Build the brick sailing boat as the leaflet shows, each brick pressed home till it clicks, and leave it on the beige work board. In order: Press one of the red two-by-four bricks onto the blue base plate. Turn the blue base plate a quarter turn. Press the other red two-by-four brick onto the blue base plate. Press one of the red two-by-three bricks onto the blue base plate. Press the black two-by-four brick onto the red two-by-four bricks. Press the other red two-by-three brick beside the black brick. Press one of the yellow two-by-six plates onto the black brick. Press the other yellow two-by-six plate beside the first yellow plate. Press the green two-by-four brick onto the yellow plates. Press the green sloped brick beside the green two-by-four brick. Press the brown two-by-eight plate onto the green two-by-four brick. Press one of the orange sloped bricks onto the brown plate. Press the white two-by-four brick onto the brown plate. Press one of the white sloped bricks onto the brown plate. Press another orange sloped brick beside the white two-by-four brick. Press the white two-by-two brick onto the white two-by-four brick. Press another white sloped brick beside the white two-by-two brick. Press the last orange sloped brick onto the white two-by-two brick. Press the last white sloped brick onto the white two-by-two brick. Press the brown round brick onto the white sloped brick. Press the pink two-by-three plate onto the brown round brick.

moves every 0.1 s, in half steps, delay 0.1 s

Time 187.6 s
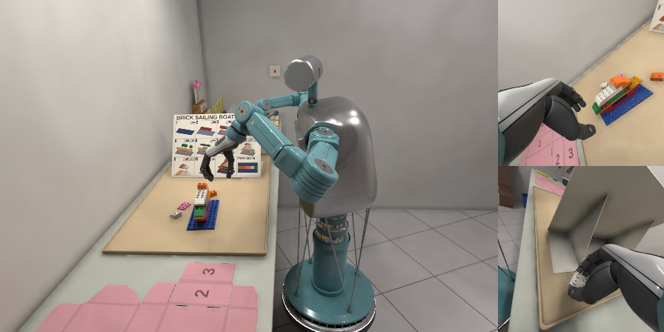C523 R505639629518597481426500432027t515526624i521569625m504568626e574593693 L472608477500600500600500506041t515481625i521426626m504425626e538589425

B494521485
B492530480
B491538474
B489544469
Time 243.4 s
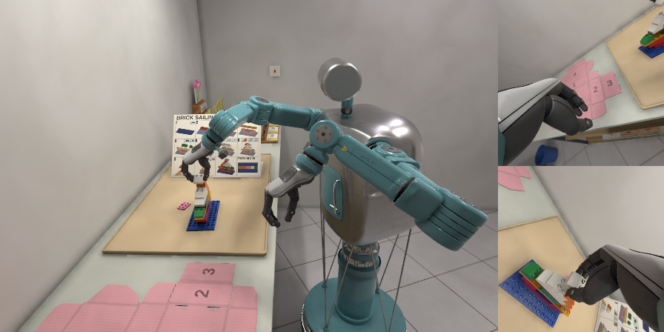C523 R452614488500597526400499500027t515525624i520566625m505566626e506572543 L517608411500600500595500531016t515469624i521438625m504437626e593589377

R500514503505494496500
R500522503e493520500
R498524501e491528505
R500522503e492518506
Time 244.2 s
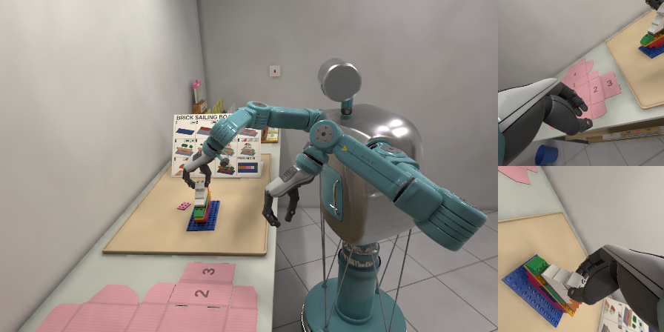C523 R452622489500596528400501498027t515525624i520566625m505566626e504577544 L517608411500600500595500531016t515469624i521438625m504437626e593589377

hold
R501514502t501519495i500489497m500493498
R501526502t502531489i500481494m500489496
R503524500t504539483i500475490m500486494
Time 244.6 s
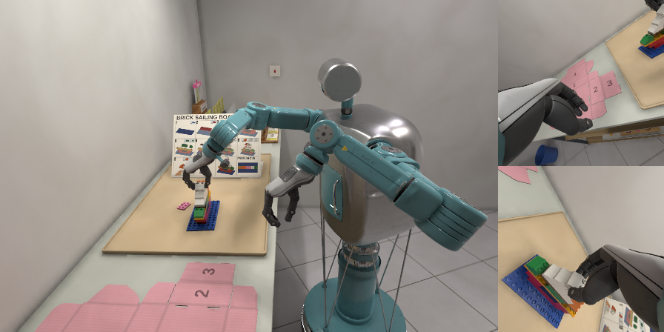C523 R452623489500596528400500498026t515526624i521566625m504566626e504578545 L517607411500600500595500531016t515469624i521438625m504437626e593589377

hold
R500508500t504539483i499474490m500485494
R500500500
R499494498
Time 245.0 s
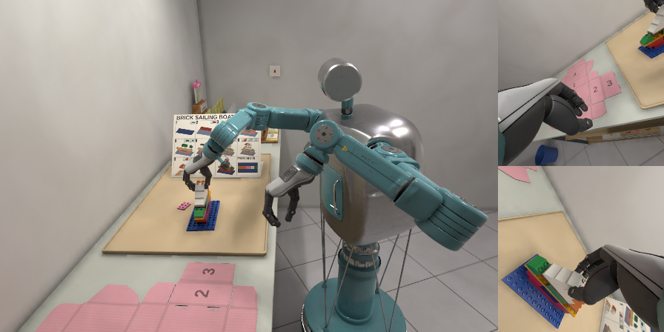C523 R452623489500596528400501498025t516526624i525566625m504566625e504578545 L517608411500600500595500531016t515469624i521438625m504437626e593589377

R500490497
hold
Rt506540482
hold
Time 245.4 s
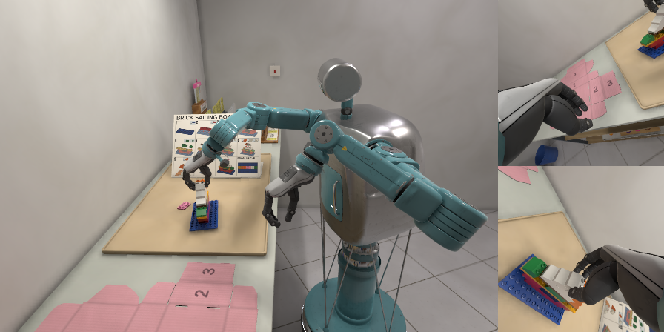C523 R452622489500596528400501498025t514525624i526564625m504566626e504578544 L517608411500600500595500531016t515469624i521438625m504437626e593589377

hold
hold
hold
R504496502
R510494503
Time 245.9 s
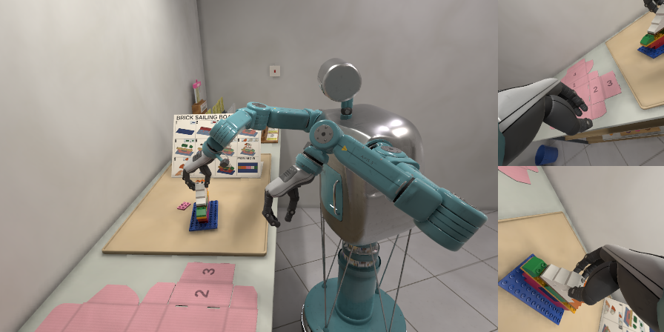C523 R452621489500596528400501498025t515525624i526564625m504566626e504577545 L517608411500600500595500531016t515469624i521438625m504437626e593589377

R517496502
R520498503t507541482i494475490m501484494
R517500502
R514500502
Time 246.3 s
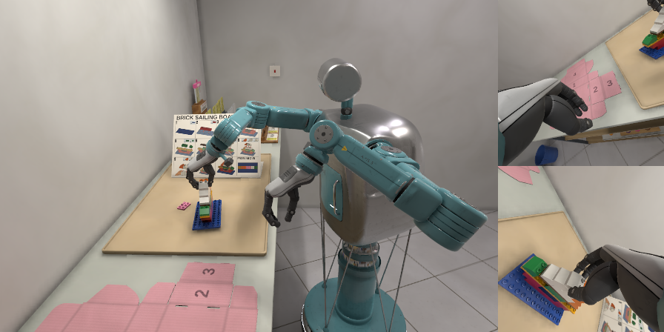C523 R456621490500596528400501498025t516525624i523565625m505566626e503577547 L517608411500600500595500531016t515469624i521438625m504437626e593589377

R509504498
R504506499
R500506500
hold
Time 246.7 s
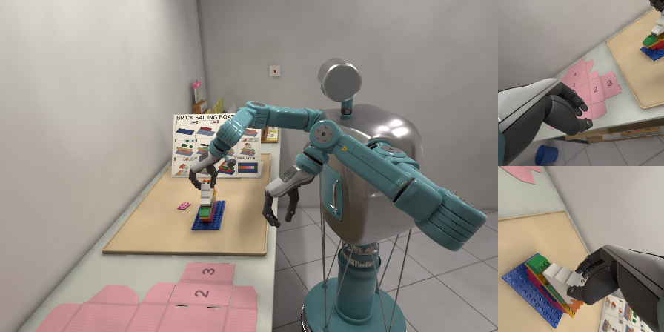C523 R457622490500596528400501498025t517525624i522565625m505565626e503577547 L517608411500600500595500531016t515469624i521438625m504437626e593589377

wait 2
Rt502522493i498486495m500493497
Rt500499500i500499500m500499500
Ri500501500m500501500
Rt500499500i501501500m500502500
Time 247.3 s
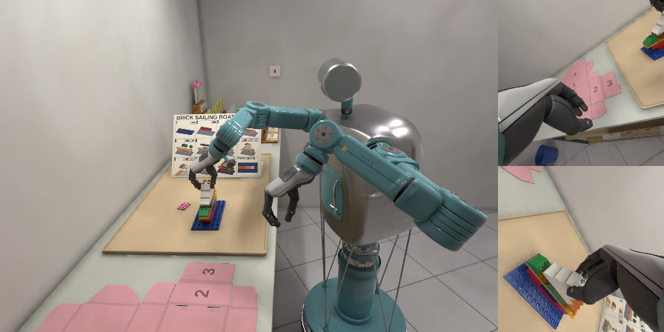C523 R457622490500596528400501498028t518523625i521566626m504566626e503577547 L517608411500600500595500531016t515469624i521438625m504437626e593589377

Rt500499500i500502500m500502500
Rt500498500i500502500m500503500
Rt499494499i500508499m500508499
Rt498496499i499508499m500507499
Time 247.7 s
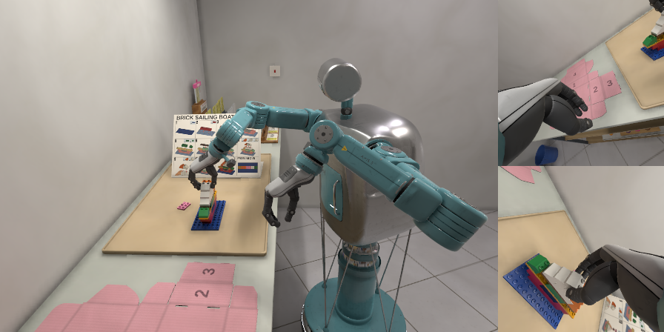C523 R457622490500596528400501498033t518522625i522570626m504569626e503577547 L517608411500600500595500531016t515469624i521438625m504437626e593589377

Rt498498500m500504500
Ri499501500m500501500
Ri500498500
Rt499501500
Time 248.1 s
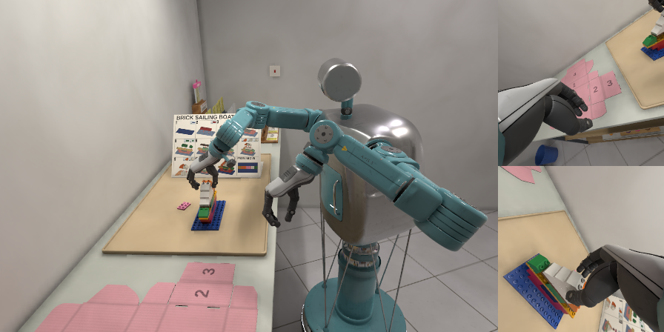C523 R457622490500596528400501498042t516518625i521576625m504574625e503577547 L517608411500600500595500531016t515469624i521438625m504437626e593589377

R500490500t499499500i500501500m500502500
R500470500
R500444500497498500500
R500420500497496500500t500499500e514456502
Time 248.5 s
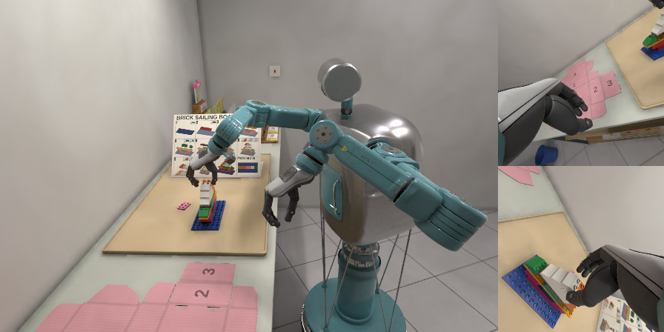C523 R457616489500596527400501497043t515518624i521576625m504576625e504574547 L517608411500600500595500531016t515469624i521438625m504437626e593589377

R501404502497496500500
R500394500497496500500
R500390500497496500500
R500390503497496500500
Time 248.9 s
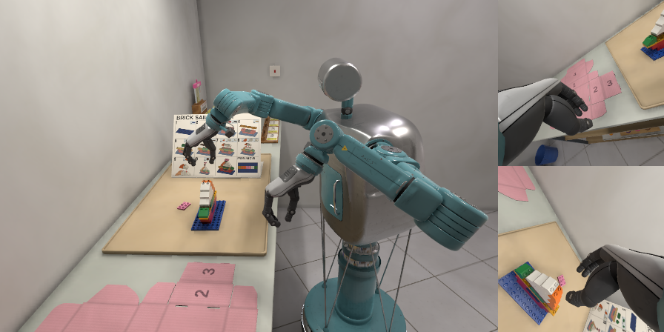C523 R457594490500597525400501494044t515517624i521576625m504576625e509564545 L517608411500600500595500531016t515469624i521438625m504437626e593589377

R500392513496494501500
R497398532496494501500e528444506
R495418559497496500500e517450545
R495444585497496500500e495464582
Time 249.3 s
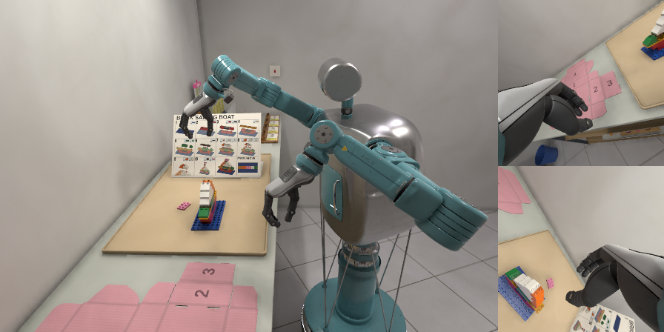C523 R457572496499598522400501490044t515517624i521576625m504576625e514553547 L517608411500600500595500531016t515469624i521438625m504437626e593589377

R495472602497494500500e481482613
R494488610497496500500
R495498612497496500500
R495500612497496500500
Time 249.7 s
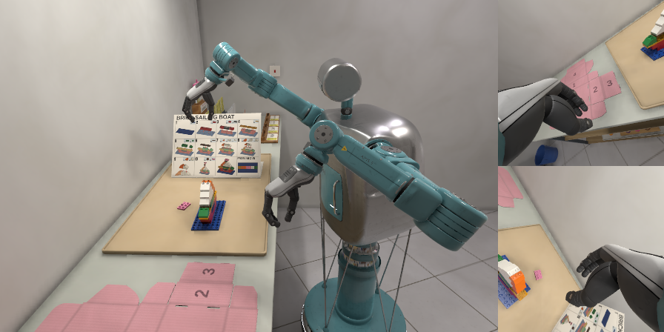C523 R456569519498598520401500486044t515517624i521576625m504576625e510551572 L517608411500600500595500531016t515469624i521438625m504437626e593589377

R494500610496496498500
R494500610496496498500e511516600
R494500610496494498500e518516595
R495498612e521520587
